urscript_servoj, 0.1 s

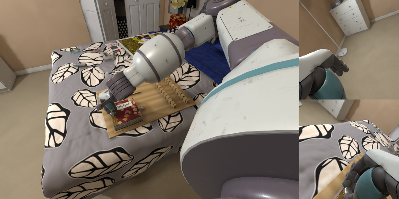R joints -35 106 41 132 34 -63 94, 590 -356 771, -1 -1 -100, 96 -29 0, 11, tips 21 41 152, 33 73 154, 9 73 153. L joints 91 44 -23 104 49 -104 27, 788 338 1074, 0 0 -100, -100 0 0, 119, tips 22 14 152, 30 -130 154, 6 -130 154. Torso joints 347. Base. Head -60 45. Camera 202 -70 1299, 35 -61 -71, -87 -50 0
servoj([-0.6051, 1.8473, 0.7107, 2.3125, 0.5974, -1.0966, 1.6433]) # right
rq_move(231) # right
set_thumb([0.021, 0.041, 0.152]) # right
set_index([0.033, 0.073, 0.154]) # right
set_middle([0.009, 0.073, 0.153]) # right
servoj([1.5822, 0.7644, -0.3949, 1.8233, 0.8577, -1.8166, 0.4730]) # left
rq_move(0) # left
set_thumb([0.022, 0.014, 0.152]) # left
set_index([0.030, -0.130, 0.154]) # left
set_middle([0.006, -0.130, 0.154]) # left
set_torso([0.347])
set_base([0.000, 0.000, 0.0000])
set_head([-1.0485, 0.7844])

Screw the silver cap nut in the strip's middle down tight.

servoj([-0.6126, 1.8590, 0.7157, 2.3125, 0.6002, -1.1211, 1.6818]) # right
rq_move(255) # right
set_thumb([0.023, 0.061, 0.146]) # right
set_index([0.032, 0.063, 0.151]) # right
set_middle([0.008, 0.063, 0.149]) # right
set_base([0.000, 0.000, 0.0003])
set_head([-1.0459, 0.7851])
